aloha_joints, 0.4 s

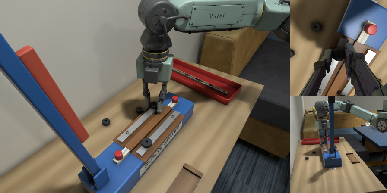R joints 40 110 -82 102 -69 93 120, 694 120 94, 0 1 -100, -83 -55 -1, 24. Torso joints 539. Base. Camera 394 417 461, 58 -51 -63, -67 -74 -2
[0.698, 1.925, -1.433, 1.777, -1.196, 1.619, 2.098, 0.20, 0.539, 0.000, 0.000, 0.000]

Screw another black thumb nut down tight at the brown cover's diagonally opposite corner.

[0.699, 1.953, -1.460, 1.773, -1.169, 1.596, 2.848, 0.28, 0.539, 0.000, 0.000, 0.000]
